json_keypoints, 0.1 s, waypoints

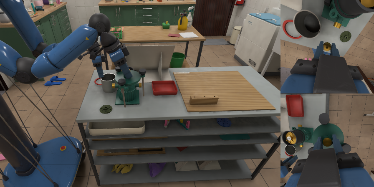R 671 -71 316, 38 10 -92, 24 -97 0, 36. L 489 175 170, 9 -2 -100, 21 -98 4, 27. Base. Camera 729 -718 682, -1 80 -59, 100 0 -1
{"right": {"points": [625.3, -83.3, 426.8, 664.1, -44.5, 316.5, 677.6, -98.4, 316.3]}, "left": {"points": [478.1, 177.2, 289.5, 494.0, 151.9, 170.9, 484.1, 197.6, 169.1]}, "base": [0.0, 0.0, 0.000]}

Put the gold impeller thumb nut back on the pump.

{"right": {"points": [624.5, -83.5, 429.1, 667.9, -61.9, 318.8, 672.7, -81.3, 318.8]}, "left": {"points": [539.5, 166.1, 338.8, 557.5, 156.2, 220.2, 549.1, 174.3, 219.1]}, "base": [0.0, -0.1, 0.000]}
